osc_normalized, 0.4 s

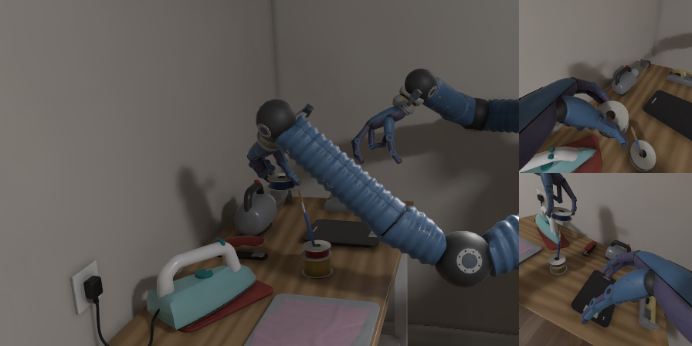R 740 10 243, 0 42 -91, 100 0 0, 86, tips 15 -9 142, 24 92 142, 6 92 142, -9 32 70. L 940 264 258, -21 -45 -87, -91 42 0, 73, tips 15 3 143, 23 -84 142, 6 -86 142, -10 -35 58. Camera 507 1638 684, 33 -91 -27, -95 -32 -7

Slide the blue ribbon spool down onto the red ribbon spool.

[0.000, 0.000, 0.000, 0.000, 0.000, 0.000, -0.47, 0.000, 0.000, 0.000, 0.000, 0.000, 0.000, 0.000, 0.000, 0.000, 0.000, 0.000, 0.000, -0.178, -0.088, -0.040, 0.000, 0.000, 0.000, 0.00, 0.000, 0.000, 0.000, 0.000, 0.000, 0.000, 0.000, 0.000, 0.000, 0.000, 0.000, 0.000]
